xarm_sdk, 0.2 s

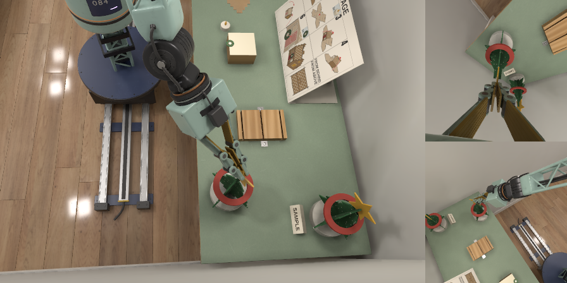R 984 156 270, 66 27 -70, -38 92 0, 3. Base. Camera 1125 -42 1042, -28 20 -94, 38 92 8
arm.set_servo_cartesian([984.2, 156.4, 269.6, -179.8, 45.7, -157.4])
arm.set_gripper_position(14)
base.move(0.0, 0.0, 0.0)

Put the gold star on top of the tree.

arm.set_servo_cartesian([984.2, 156.4, 263.6, -179.8, 45.7, -157.3])
arm.set_gripper_position(0)
